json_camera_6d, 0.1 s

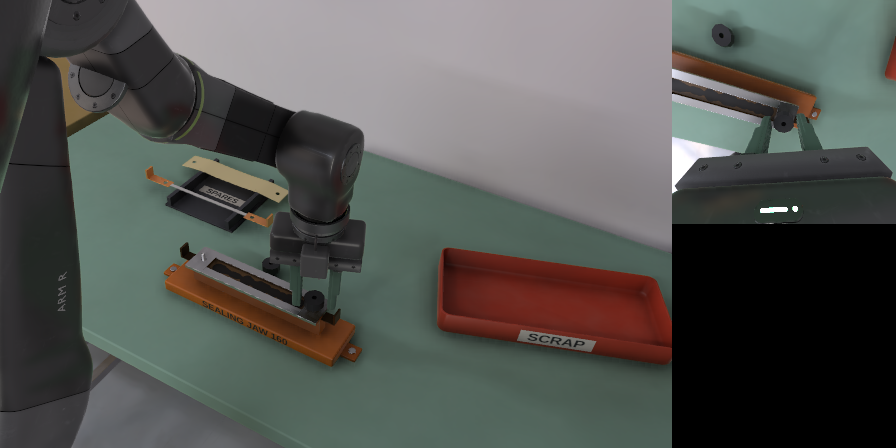R -29 96 798, -7 77 64, 99 11 -3, 35. Camera 666, 6 -77 -64
{"arm": {"position": [-0.029, 0.096, 0.798], "rotation": [0.093, -0.633, 0.769, 0.993, 0.110, -0.029], "gripper": 0.035}}

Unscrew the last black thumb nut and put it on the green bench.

{"arm": {"position": [-0.029, 0.096, 0.798], "rotation": [0.091, -0.633, 0.769, 0.994, 0.109, -0.028], "gripper": 0.016}}
